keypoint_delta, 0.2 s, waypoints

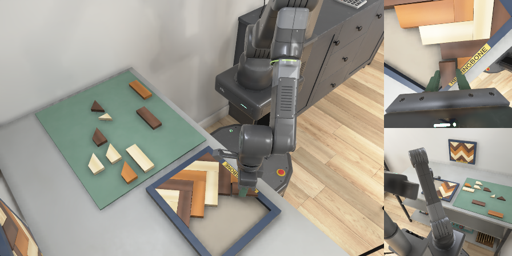R 155 800 479, 0 100 0, 9 0 100, 38. Base. Camera 855, 0 74 67, 100 0 0

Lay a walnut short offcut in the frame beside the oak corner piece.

R500508501501500508499500491 B500500500
